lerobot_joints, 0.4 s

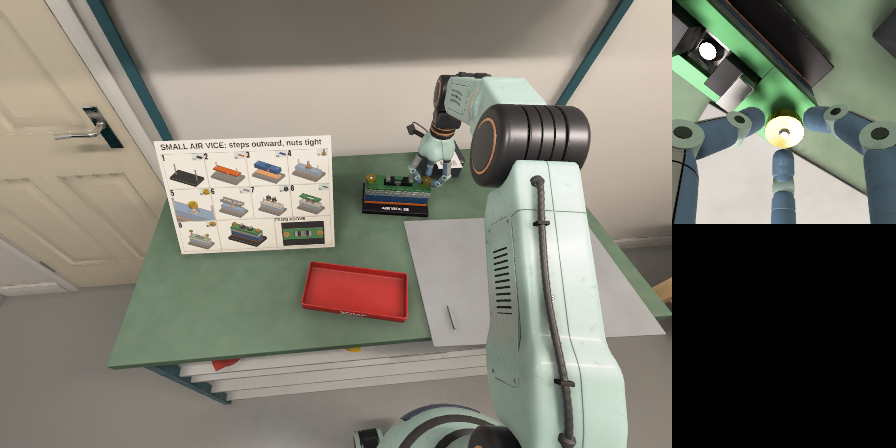R joints 10 54 55 1 66 75, 649 -114 108, -1 0 -100, 9 -100 0, 34, tips 0 -25 146, 22 13 147, -22 12 146. Torso joints 315. Base. Head -5 52. Camera 44 203 700, 61 -5 -79, -9 -100 0
{"j1.pos": 9.8, "j2.pos": 54.0, "j3.pos": 55.5, "j4.pos": 0.5, "j5.pos": 66.4, "j6.pos": 75.0, "grip.pos": 24, "thumb_x.pos": 0.0, "thumb_y.pos": -24.8, "thumb_z.pos": 146.4, "index_x.pos": 21.7, "index_y.pos": 12.7, "index_z.pos": 146.9, "middle_x.pos": -21.7, "middle_y.pos": 11.9, "middle_z.pos": 146.4, "t1.pos": 314.9, "forward.pos": 0.0, "left.pos": 0.0, "turn_left.pos": 0.0, "pan.pos": -5.1, "tilt.pos": 52.0}

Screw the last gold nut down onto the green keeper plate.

{"j1.pos": 9.9, "j2.pos": 54.0, "j3.pos": 55.5, "j4.pos": 1.0, "j5.pos": 66.5, "j6.pos": 19.8, "grip.pos": 24, "thumb_x.pos": 0.0, "thumb_y.pos": -24.7, "thumb_z.pos": 146.4, "index_x.pos": 21.9, "index_y.pos": 12.7, "index_z.pos": 146.9, "middle_x.pos": -21.8, "middle_y.pos": 12.0, "middle_z.pos": 146.3, "t1.pos": 314.9, "forward.pos": 0.0, "left.pos": -0.1, "turn_left.pos": 0.0, "pan.pos": -5.1, "tilt.pos": 52.0}
